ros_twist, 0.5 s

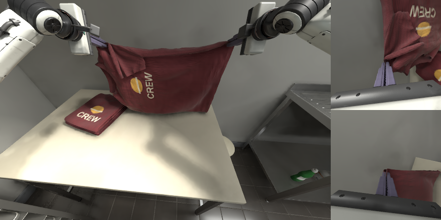R 707 -286 455, 92 -1 -39, -39 0 -92, 3. L 710 277 452, 92 0 -40, -40 0 -92, 3. Base. Head 0 42. Camera 154 0 560, 74 0 -67, 0 -100 0

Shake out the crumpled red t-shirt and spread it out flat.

right_twist: {linear: {x: -0.106, y: -0.001, z: -0.106}, angular: {x: 0.00, y: 0.21, z: 0.00}}
right_gripper: {position: 0.000}
left_twist: {linear: {x: -0.107, y: 0.001, z: -0.106}, angular: {x: 0.00, y: 0.19, z: 0.00}}
left_gripper: {position: 0.000}
cmd_vel: {linear: {x: 0.000, y: 0.000}, angular: {z: 0.000}}
head: {pan: 0.00, tilt: 0.00}
